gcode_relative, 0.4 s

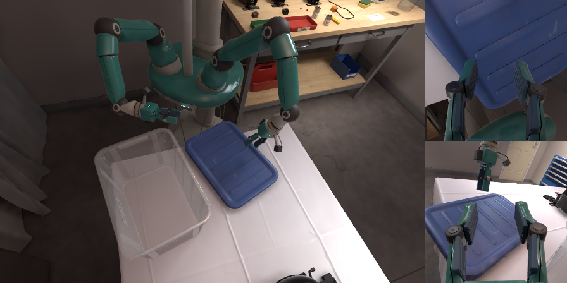R 442 171 220, -29 96 -1, 90 28 32, 46. L 324 485 100, 20 -37 -90, 61 -67 42, 45. Camera 932 544 934, -52 -22 -82, -46 89 6

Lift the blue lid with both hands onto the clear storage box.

T1 G91 G1 X5.6 Y25.2 Z-56.7 A-9.5 B15.6 C-21.0 S45.8
T2 G91 G1 X0.7 Y67.2 Z-15.1 A8.3 B-9.4 C18.3 S45.2
